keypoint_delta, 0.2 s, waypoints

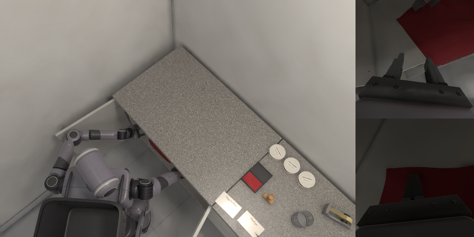R -12 1988 857, 5 67 74, 94 22 -26, 0. L -265 1907 736, 57 70 43, 23 37 -90, 51. Camera 2509, -1 92 39, 100 1 0

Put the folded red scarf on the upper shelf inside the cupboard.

R522504513521496502520496499 L500500500500500500500501501
